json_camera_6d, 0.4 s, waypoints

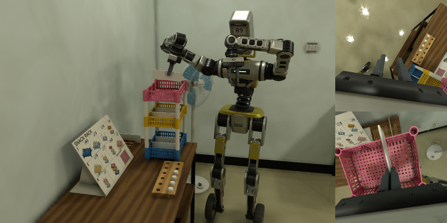R 9 -222 1890, -28 89 36, 21 -31 93, 3. L 345 -161 1691, 6 100 -8, -99 5 -10, 30. Base. Camera 867, -1 -95 -32
{"right": {"position": [0.009, -0.222, 1.890], "rotation": [-0.937, -0.337, 0.095, 0.205, -0.308, 0.929], "gripper": 0.003}, "left": {"position": [0.345, -0.161, 1.691], "rotation": [0.098, -0.082, -0.992, -0.993, 0.053, -0.103], "gripper": 0.030}, "base": [0.000, 0.000, 0.000]}

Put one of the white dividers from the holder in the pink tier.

{"right": {"position": [0.012, -0.220, 1.890], "rotation": [-0.940, -0.327, 0.100, 0.206, -0.308, 0.929], "gripper": 0.000}, "left": {"position": [0.345, -0.160, 1.691], "rotation": [0.099, -0.082, -0.992, -0.993, 0.053, -0.103], "gripper": 0.030}, "base": [0.000, 0.000, 0.000]}
